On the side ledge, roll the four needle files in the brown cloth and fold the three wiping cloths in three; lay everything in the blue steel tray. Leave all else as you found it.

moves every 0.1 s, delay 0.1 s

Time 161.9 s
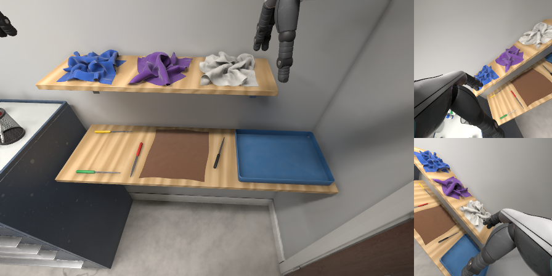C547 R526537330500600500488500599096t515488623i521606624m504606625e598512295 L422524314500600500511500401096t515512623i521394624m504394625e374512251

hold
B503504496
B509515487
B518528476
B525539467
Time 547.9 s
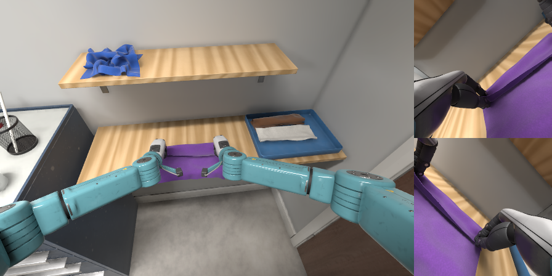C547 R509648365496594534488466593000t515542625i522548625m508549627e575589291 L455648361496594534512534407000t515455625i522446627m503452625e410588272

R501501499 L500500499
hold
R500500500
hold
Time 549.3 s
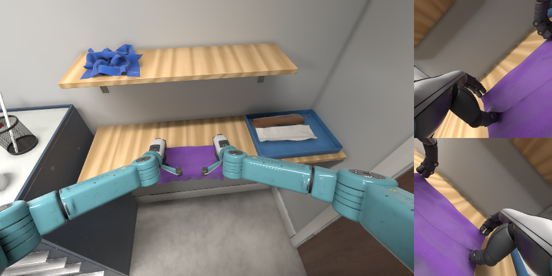C547 R509647364496595532488468594052t515513624i521580625m504580625e576588292 L456647359496595532512532406052t515486624i521419626m505420625e409588273

R501495499t500502500 L501496498
R501495498501500500500t500503501 L501495498501500500500t500499500e496496501
R501494498502500500500 L500493498502500500500t500499500
R500492497503500500500 L500491497503500500500
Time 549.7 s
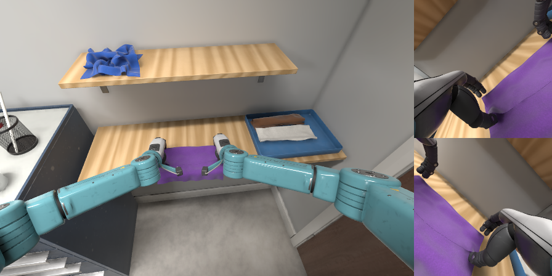C547 R509645364496594533488467594053t515512624i521580625m504580625e577588292 L456645359496594533512533406053t515487624i521419626m504419625e408587273

R500490496504500501500 L500490495504500500500
R500489494504500501500 L501490493504500501500
R501491493505500500500 L502491491505500501500
R501494488508500501500 L502494486508500501500
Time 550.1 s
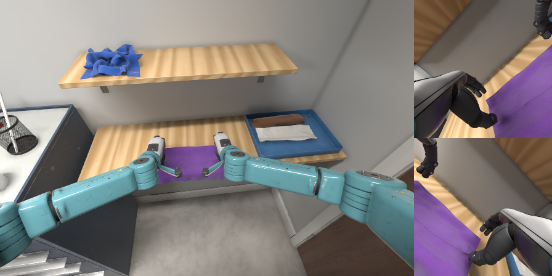C547 R509641362495593537489462592052t515513625i521580625m504580625e579588291 L456641357495593537512538408053t515487624i521419626m504419625e406587271

R502498481513500501500e509509487 L502497479513500502500
R502499473516500502500 L502499470516500502500
R503500467517500502500 L503500463517500502500
R503502465517500502500 L504502462517500502500e496515475
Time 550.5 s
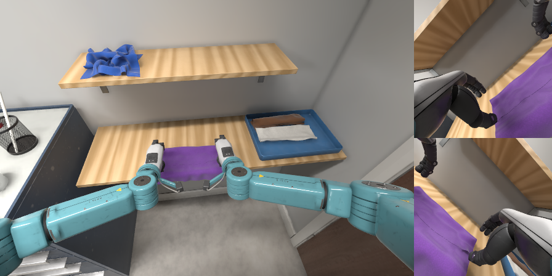C547 R510639355493585552489447584052t515513625i521580625m504580625e583592285 L456638349493585552511553416053t515487624i521419626m504419625e403591264

R503504467517500502500 L503504465517500502500e499513479
R502508470518500502500 L502509469518500502500e504514480
R502514471519500502500 L502515471519500503500e510516481
R501520476518500502500 L502519476518500503500
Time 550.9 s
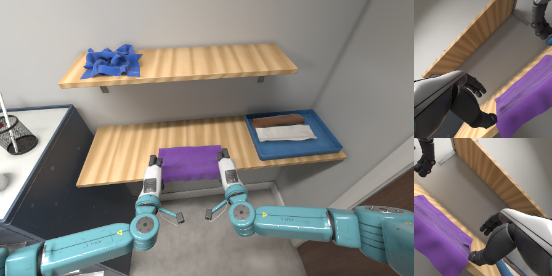C547 R511639342491569572491428569052t515513625i521580625m504580625e585598276 L457639335491569572509572431052t515487624i521419626m504419625e402597254

R501522482517500502500 L502522482517500502500
R500523491515500502500 L501523490515500502500
R500523497512500502500 L500523497512500502500
R499524501509500501500 L499524502509500501500
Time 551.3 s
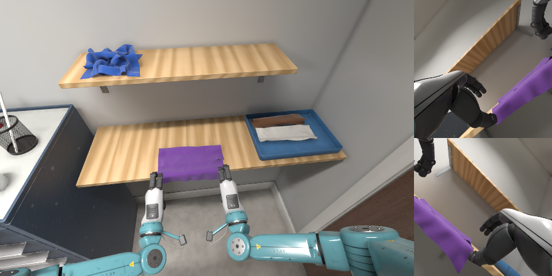C547 R511647335489549587494413548052t515513625i521580625m504580625e577605269 L458647328489549587506587452052t515487624i521419626m504419625e411604249

R499524504508500501500 L499524504508500501500
R500517504506500501500 L500517503506500501500
hold
L499502500
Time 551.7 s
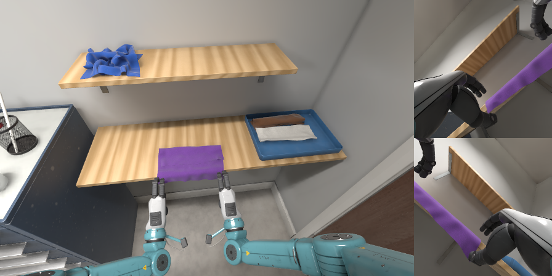C547 R511656336488537592496407537052t515513625i521580625m504580625e564608266 L458656329489537592505593463052t515487624i521419626m504419625e423608250

hold
hold
hold
hold
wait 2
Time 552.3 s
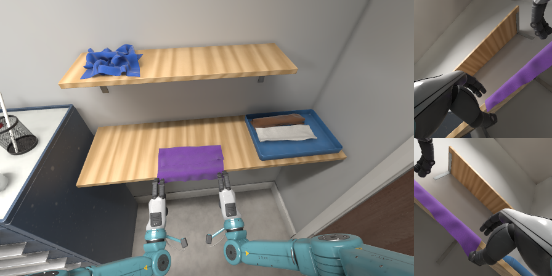C547 R511656336488537592496407537052t515513625i521580625m504580625e564608266 L458656329488537592505593463052t515487624i521419626m504419625e424608250

R501502501t500495500i500505500m500505500 L500500501
R500504502t500494500i500506500m500506500 L500499503
R499505503t500494500 L499499505
R499505505 L499500506
R500505507 L499500507
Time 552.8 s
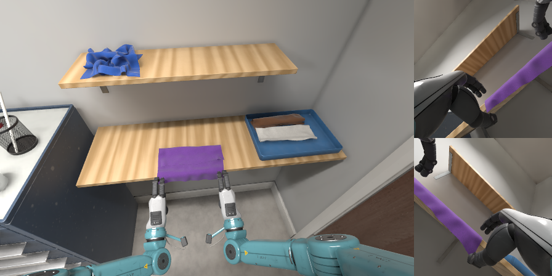C547 R511657337488537592496407537062t515509625i521586625m504585625e562609266 L457656330488537592505593463052t515487624i521419626m504419625e424608250

R499504508 L499499509
R499504510 L498499510
R498503513 L498499511
R498501515 L499500511
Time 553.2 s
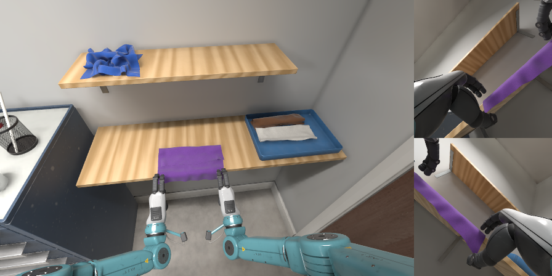C547 R511659340488537592496407537064t515507625i521586625m504586625e557608267 L457656333488537592505593463052t515487624i521419626m504419625e425607252

R498500515 L499500511
R498500516 L499499510
R498499516 L499499510
R498498512 L499499508
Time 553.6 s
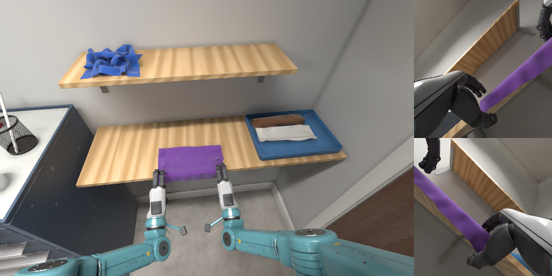C547 R510660347488537592496407537064t515507625i521586625m504586625e551607269 L456655338488537592505593463052t515487624i521419626m504419625e427607254

R499498507 L499497505
R500496503 L500495502
R500493501 L500493501
R501493498 L500494500
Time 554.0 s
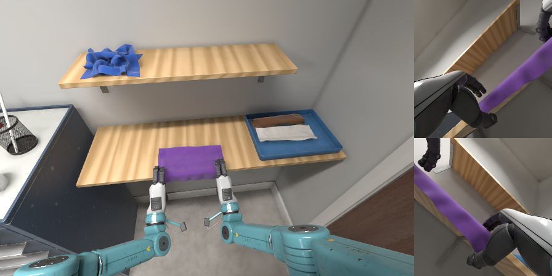C547 R509658350488537592496407537064t515507625i521586625m504586625e549606270 L456654341488537592505593463052t515487624i521419626m504419625e427606256

R501495496 L500495498
R501496493 L500496497
R501496491 L500496497
R501496491 L500497497
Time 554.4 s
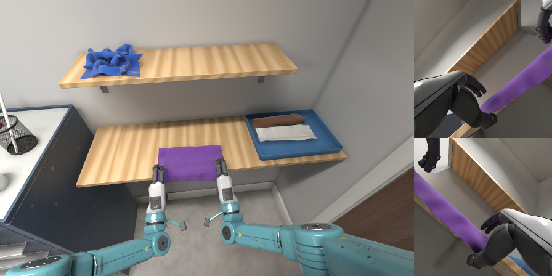C547 R510656349488538592496407537064t515507625i521586625m504586625e556607271 L456652340488537592505593463052t515487624i521419626m504419625e424606255

R501495492 L501497497
R501494493 L501496497
R501494494 L500496497
R500493494500500500500 L500496497
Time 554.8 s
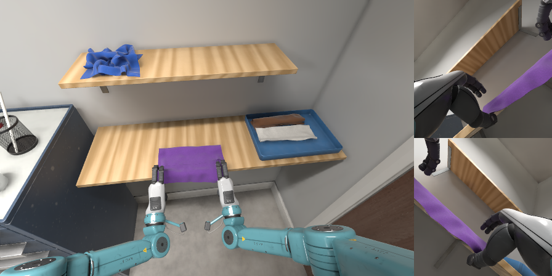C547 R510654345488538592496407537064t515507625i521586625m504586625e562607270 L457650339488537592505593463052t515487624i521419626m504419625e422606255

R501492494e511498503 L500496497
R501492495 L500496498
R501492496 L500497498
R500491495 L500497498
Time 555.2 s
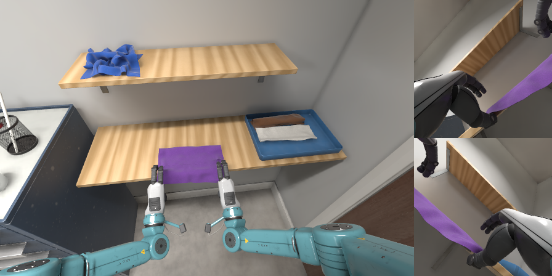C547 R511651343488538592495407537064t515507625i521586625m504586625e566606271 L456649338488537592505593463052t515487624i521419626m504419625e420605254

R501491495 L500497498
R501492496 L500498499
R500495498 L501498500
L501499500
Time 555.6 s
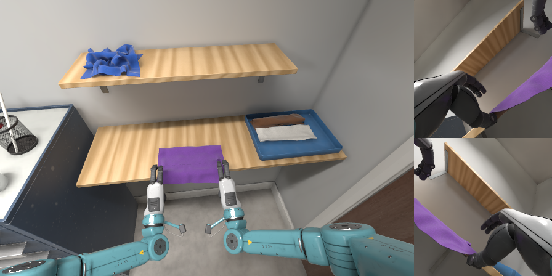C547 R511647341488538592495407537064t515507625i521586625m504586625e570605271 L456648337488537592505593463052t515487624i521419626m504419625e418605254

R500499500
hold
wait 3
R500501500t500504500i500495500m500495500 L500501500t500495500i500505500m500505500
R500502500 L500502499
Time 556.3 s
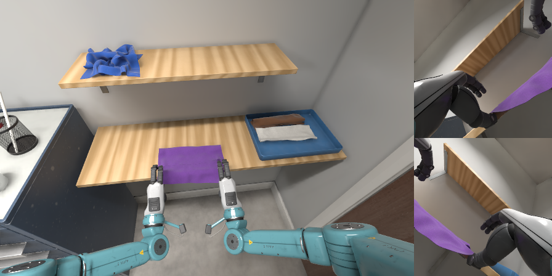C547 R511646341488538592496407537064t515507625i521586625m504586625e571605271 L457647337488537592505593463052t515487624i521419626m504419625e418605254

R500503499t500504500m500495500 Li500505500
Rt500504500i500495500m500495500 L500502499t500496500i500505500m500504500
R500502499i500495500m500495500 L500502499t500496500i500506500m500504500
R500502499t500504500i500495500m500495500 L500502499i500506500m500504500
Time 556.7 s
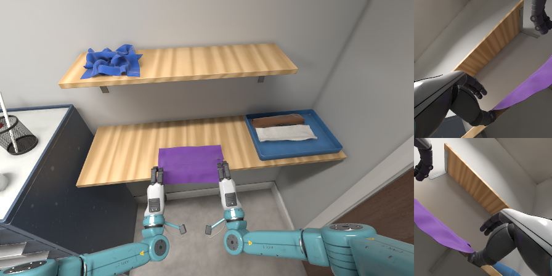C547 R511647341488538592495407537053t515512625i521580625m504580625e570606271 L457648337488537592505593463041t515481624i521426626m504425625e419605253

R500503499t500504500i500495500m500495500 L500502499t500497500i500506500m500504500
Rt500504500i500495500m500495500 L500503499t500496500i500506500m500504500
R500502499t500504500i500495500m500495500 Li500506500m500504500
R500502499t500504500i500495500m500495500 L501502499t500496500i500506500m500504500
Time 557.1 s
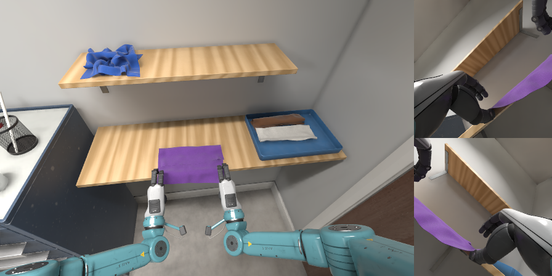C547 R511648340488537592496407537042t515516625i521574625m504573625e570606270 L457649336488537592505593463030t515477624i521434626m504430625e419606253

R500503499t500505500i500495500m500495500 L500502499t500496500i500506500m500504500
Rt500505500i500495500m500495500 L500502499t500496500i500506499m500504500
R500502500t500505500i500495500m500495500 L500502499t500496500i500506499m500504500
R500503499t500505500i500495500m500495500 L500503499t500496500i500506500m500504500
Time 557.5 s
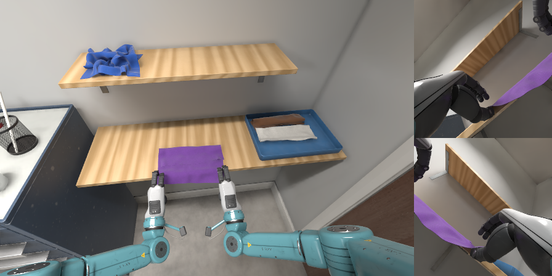C547 R511649340488537592496407537031t516521625i521568625m504567625e569606270 L457650336488537592505593463020t516473624i521441625m504435625e420606253

R500503499t500506500i500495500m500495500 L500503499t500496500m500504500
R500502499t499506500i500494500m500495500 L501502499t499496500i500504500m500504500
R500502499t499506500i500494500m500495500 L501502499t499495500i500506500m500504500
R500503499t500506500i500494500m500495500 L500502499t500495500m500504500
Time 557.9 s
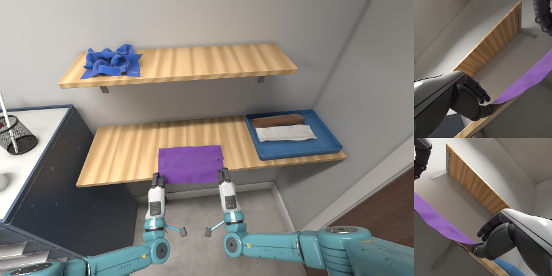C547 R511650340488537592496407537018t515528625i521561626m504561625e568607270 L457651336488537592505593463011t515469624i521446625m504440625e421606253

Rt500506500i500494500m500495500 L500502499t500495500i500506499m500504500
R500502500t500506500i500494500m500495500 L500502499t500495500i500505498m500504500
R501503499t500506500i500494500m500495500 Lt500495500m500505500
R501503499t500506499i500494499m500495500 Lt500494500m500505500
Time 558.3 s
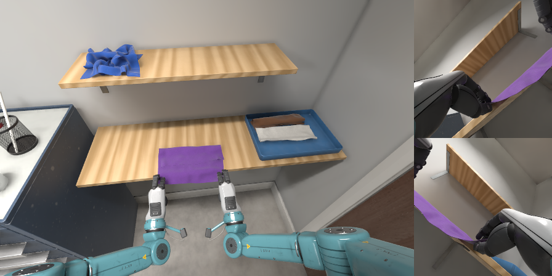C547 R511651339488537592496407537005t515535625i521554626m504555625e567607269 L457652335488537592505593463002t515464625i521451625m504445625e422607252

R500502499t500506500i500493499m500495500 Lt500493499m500505500
R500502499t500506500m500495500 Lt500492499m500505500
Rt500506500m500495500 Lt501494500i499501500m500505500
R500501500t500507499i500498499 Lt501491498i499504499m500501499
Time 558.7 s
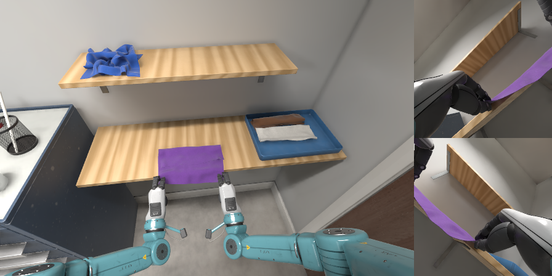C547 R511652339488538592496407537000t515538626i521550626m504550626e567607269 L457652335488537592505593463000t514461625i522449626m504450626e422607252

Rt501514495i499491497m500496498 Lt502481493i498512496m500505497
Rt503524491i498485494m501493496 Lt504471488i498519492m501509495
Rt504531486i497480491m501491494 Lt504470486i498520491m501510495
hold
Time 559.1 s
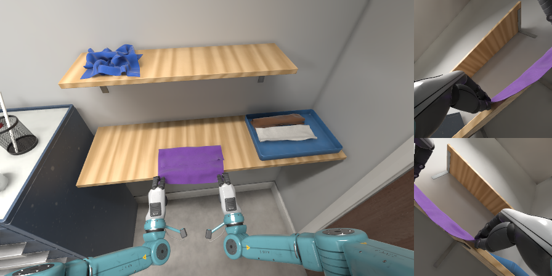C547 R511652339488538592495407537000t515540625i523549625m504548625e567607269 L457652335488537592505593463000t514459625i521450626m505450625e422607252

hold
hold
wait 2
R501499497 L500500496e497498502
R501498493499500500500 L500499492499500500500e493499499
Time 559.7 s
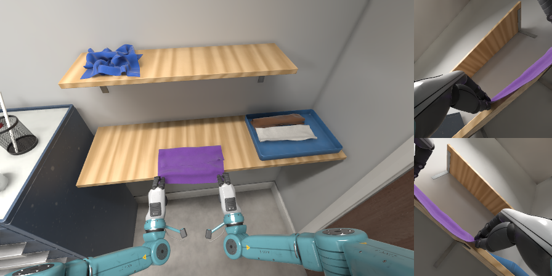C547 R511652339488538592495407537000t514541625i522548625m503548625e567607269 L457652335488537592505593463000t514459625i520450626m506451625e422607252

R502498489 L501498489498500500500e491499495
R502497487498500499500 L502498486498500499500e490500493
R502497486498500499500 L502498484498500499500
R502498486498500500500 L502498483498500500500
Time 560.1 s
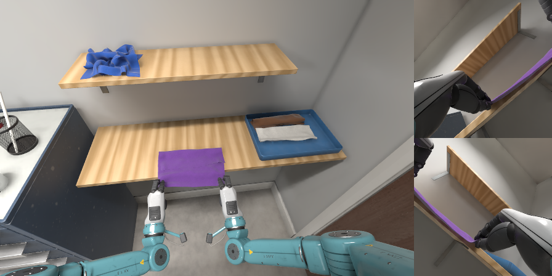C547 R512651335488539591495408539000t514541625i522548625m503548625e570607268 L457651331488539591505592461000t513459625i520450625m506451626e418606251

R502498485497500500500 L502497482498500500500
R502498484497500500500 L502498481497500499500
R502498485497500500500 L502498482496500499500
R502497487496500499500 L502497485496500500500
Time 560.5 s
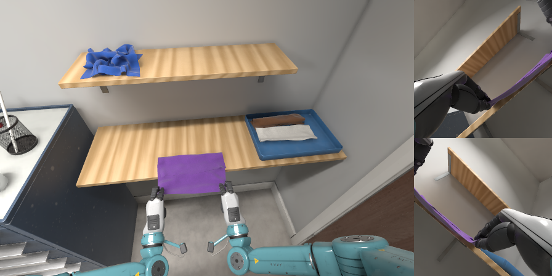C547 R513651328488543589495410543000t514541625i522548625m503548625e575607265 L458651323488543589506590457000t513459625i520451625m506450626e414606247

R501494493493500499500 L501495492493500500500
R500491500490500499500 L500491499490500499500
R499486505487500498500e517490509 L499486505487500498500
R499483508485500498500 L499482508485500498500
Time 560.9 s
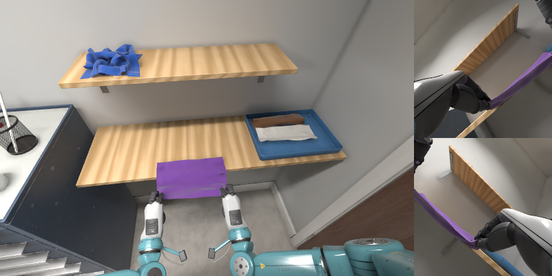C547 R513649325489550586494414550000t514541625i522548625m503548625e581606264 L459649319489551585506586450000t513459625i520451625m506450626e408605245

R499483509483500498500 L499483510484500498500
R499485510482500498500 L498485510483500498500e484487510
R499488511482500498500 L498488510482500497500
R499489512482500498500 L499489511481500497500
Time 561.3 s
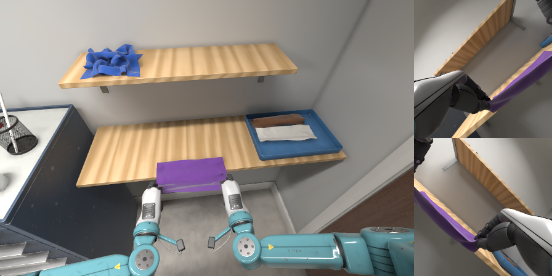C547 R513643328491571570491430571000t513541625i522548625m503548625e588601269 L458643322491571570509570430000t513458625i520451625m506450626e401600247

R498490513481500498500 L499490511481500498500
R498491513481500498500e500487519 L499491511482500498500
R499493513481500498500e498486521 L498493512482500498500
R499495513481500497500 L498495513481500497500
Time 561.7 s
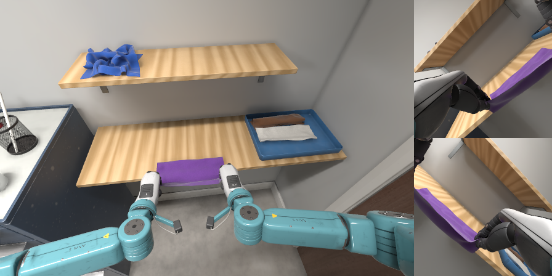C547 R512639332493586551489449585000t513542625i522548625m503548625e589596275 L458639325493586551511551415000t512458624i520451625m506450626e397595252

R499495514481500497500 L498495512481500497500
R499495514481500498500 L497496513481500498500e501485522
R498496515481500498500 L498497514481500498500e503485524
R499498515481500498500 L499498514481500498500
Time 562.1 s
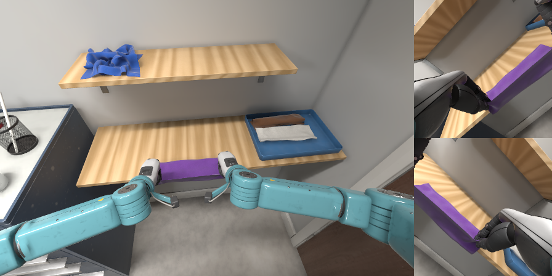C547 R512637337497597523488477597000t513542624i522548625m503549626e588591283 L457637330497597523512523404000t510458624i520455624m506447627e397590261

R499499516482500498500 L499500514481500498500
R499501517482501498500 L498500516482500498500
R498503518482501497500 L498503517482500497500
R498504519483500497500 L498504517483500497500
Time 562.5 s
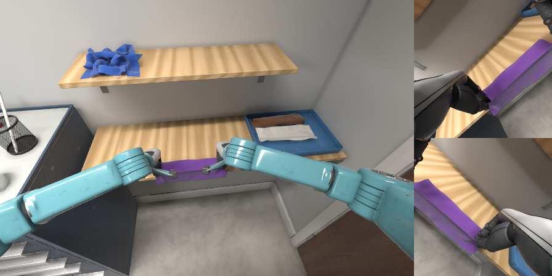C547 R511637343500600496488504599000t513542624i522548625m503549626e582586291 L457637335500600496512496401000t509457624i520455624m506446628e400584270

R498506518484500498500 L498505517484499498500
R499507517486500499500 L498507516486500499500
R499509516488500499500 L499509515488500499500
R499510515489500498500 L498510514489500498500
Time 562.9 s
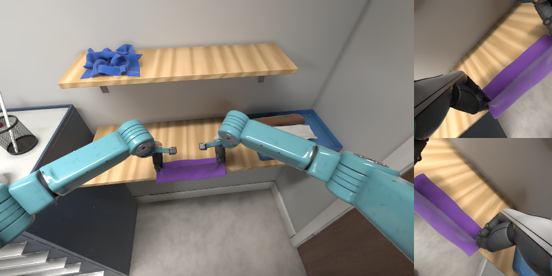C547 R510639349503596473488528595000t513542624i522548625m503549626e572582298 L456639341503596473512472405000t509457624i520455624m506446628e407581278

R498512513490500498500 L498511513490500498500
R498512512492500499500 L498512511491500499500
R499510509494500499500 L499510508494500500500
R500507505496500499500 L499507504497500500500
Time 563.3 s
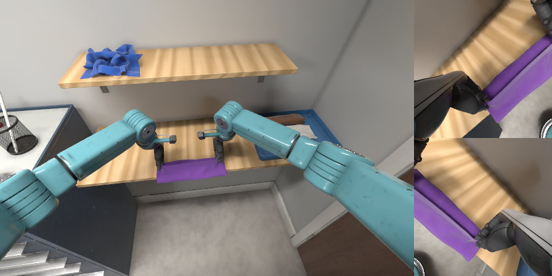C547 R510644355505591458489542590000t512543624i522548625m503549626e561579301 L456644346506591458511458410000t509457624i520455624m506446628e417579283

R500504503 L499504502499500500500
hold
Rt506526488
hold
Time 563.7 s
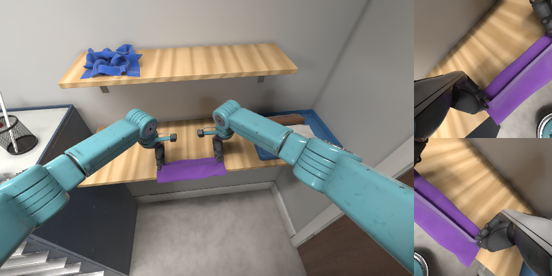C547 R509646356506589455489546588000t512543624i522548625m502550626e557578302 L456646347506589455511455412000t509457624i520455624m506446628e420578285

hold
hold
hold
hold
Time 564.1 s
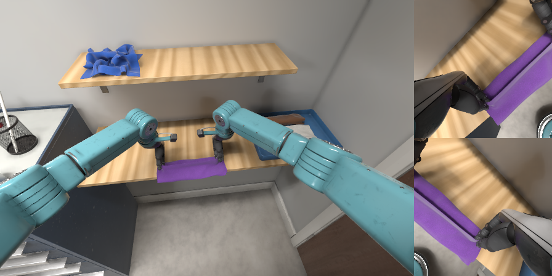C547 R510646356506589455489545588000t512543624i522547625m502550626e557578302 L456646347506589455511455411000t509457624i520455624m506446628e420578285

hold
hold
hold
hold
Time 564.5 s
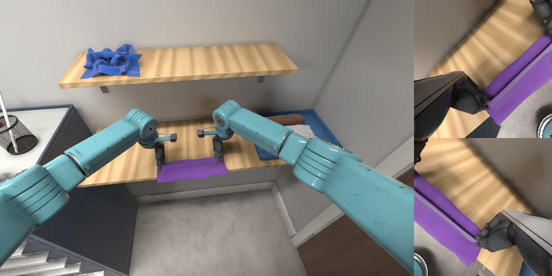C547 R510646356506589455489545588000t512544624i522547625m502551626e557578302 L456646347506589455511455411000t509457624i520455624m506446628e420578285

hold
hold
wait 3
L499500501499500500500
R501501502499500500500 L499501502
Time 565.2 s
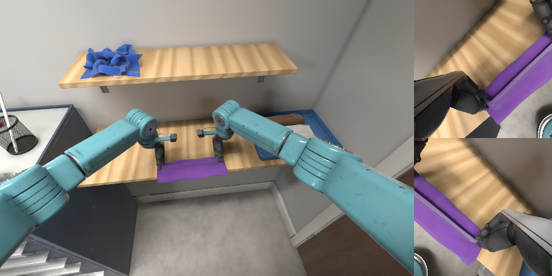C547 R509646356506589455489545588000t511544624i522547625m502550626e557578302 L456646347506589455511455411000t509457624i520455624m506446628e420578285

R500502503 L499501504
R500502504499500500500 L499502504499500500500
R500501503 L499502504
R500500503 L500501503
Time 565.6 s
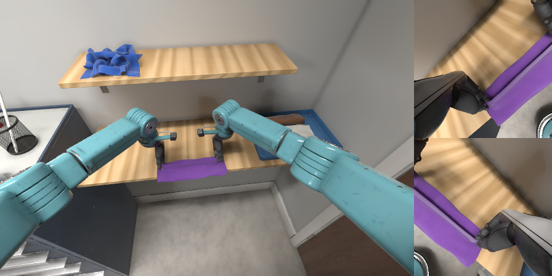C547 R509646357506589454489547588000t511544624i522547625m502550626e555577302 L455646349506589454511454412000t509457624i520455624m506446628e422578286

R500500502
hold
hold
hold
L499500500499500500500
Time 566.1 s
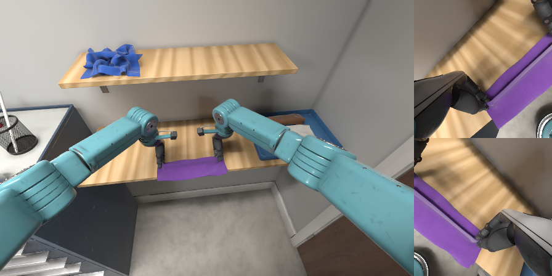C547 R509646358506588454489547588000t511544624i522547625m502550626e554577303 L456646350506589454511453412000t509457624i520455624m506446628e423577286

Rt506518492i497490495m502495496 Lt508481492i500507496m499508494
Rt504497499i499508501m501510499 Lt506502499i501489502m498493498
Rt504479501i500522502m501523501 Lt506520501i501475502m498482498
Rt505477502i501526501m501518500 Lt506525501i500475502m499485499
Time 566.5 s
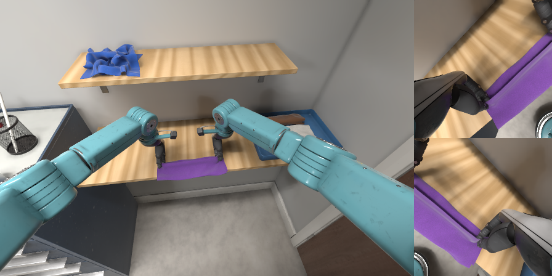C547 R509646358506589454489547588000t510543623i520551625m503556626e554577303 L455646350506588453511453413000t510457623i522451624m505443626e424577287

Rt503476500i501522499m501516499 Lt504524500i499478499m500485499
Rt501489500i500510499m501506499 Lt501511500i499489500m500493500
Rt500496499 Lt500503500i500496500
hold
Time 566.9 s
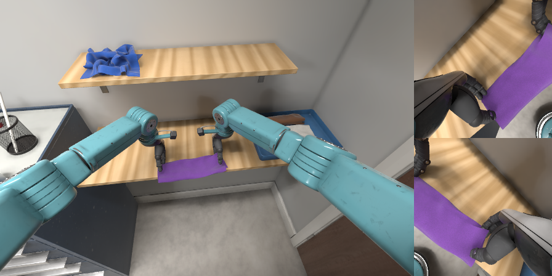C547 R510646358506589454489547588040t515519624i521574625m504574625e554577303 L455646350506588453511453413041t516482624i521425625m504426625e423577287

hold
hold
R500499501 L500499501
R500498501
R499498501 L500498501
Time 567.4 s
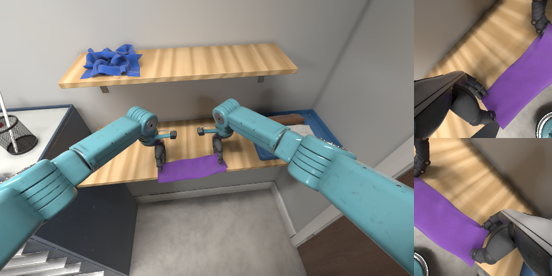C547 R510646358506589454489547588040t516519624i521574625m504574626e554577303 L455646350506588453511453413040t515481624i521426626m504426625e424577287

R499497501 L500497501
R500497501 L500496501
R500497501i500499500 L500496501
R500496502 L500496502501500500500
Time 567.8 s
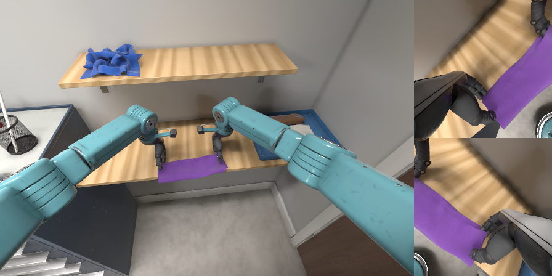C547 R509645358506589454489546588040t516519624i521575625m504574626e553576303 L455645350506588453511453413040t515481624i521426626m504426625e424576287

R500495502501500500500 L500495502502500500500
R500494502502500500500 L500494502502500500500
R500493501502500500500 L499493502502500500500
R500489500505500501500 L500489500506500501500
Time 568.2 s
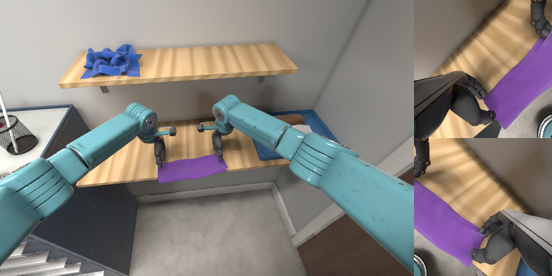C547 R509643359506589456489545589040t516519624i521574625m504574626e554576303 L455643351506589455511455411040t515481624i521426626m504426625e422576287

R501486497510500501500e528503498 L500486498510500502500
R501485493514500502500 L501485494513500502500e472502488
R501486490516500502500 L501486492515500502500
R501491488517500502500 L501492489517500502500
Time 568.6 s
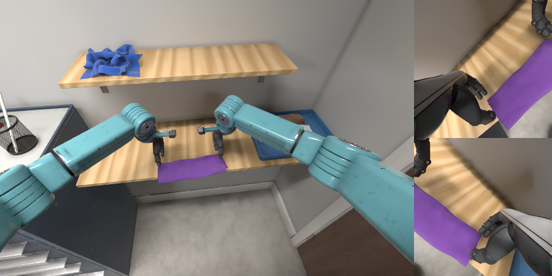C547 R509637358504595471488530595040t516519624i521574625m504574626e564577302 L455637350503595470512470405040t515481624i521426626m504426626e414577284

R501497487517500502500 L502497488518500502500
R501500485518500503500 L503500486518500502500
R501500483518500503500 L503500485519500502500
R501500482518500502500 L503500484519500502500
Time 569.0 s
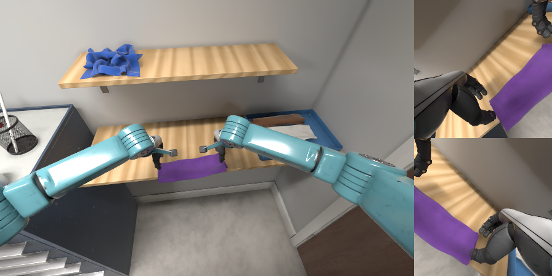C547 R510636353500600497488503599040t516519624i521574625m504574626e576582297 L456636346500600496513496401040t515481624i521426626m504426626e405581276

R500501482518500502500 L504501483518500502500
R500502482519500502500 L504501483518500502500
R500502482519500502500e512513482 L504501483519500503500e494512481
R500502481519500502500 L504502482519500503500
